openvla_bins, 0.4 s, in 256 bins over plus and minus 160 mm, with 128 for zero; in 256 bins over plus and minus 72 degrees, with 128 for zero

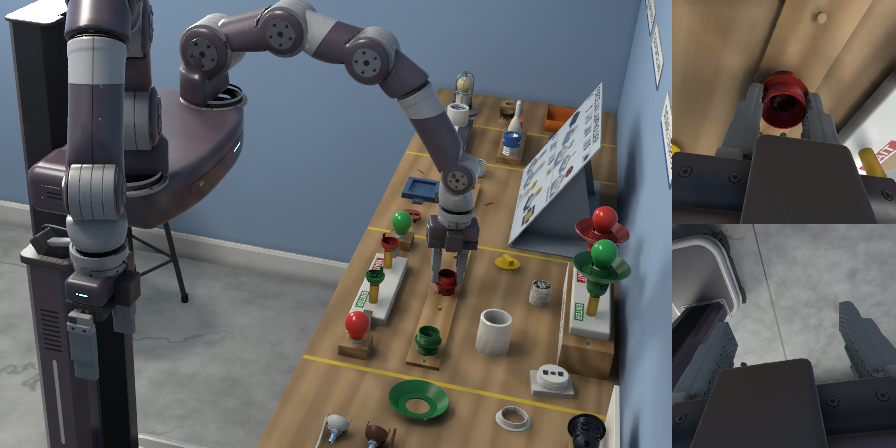R -298 158 1207, -6 88 47, -25 45 -86, 94. L 220 102 1842, -6 88 47, -100 -6 -1, 37. Base. Camera 1792, 5 -88 -47

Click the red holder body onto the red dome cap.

128 128 128 128 128 128 255 123 87 111 130 106 116 74 128 128 128
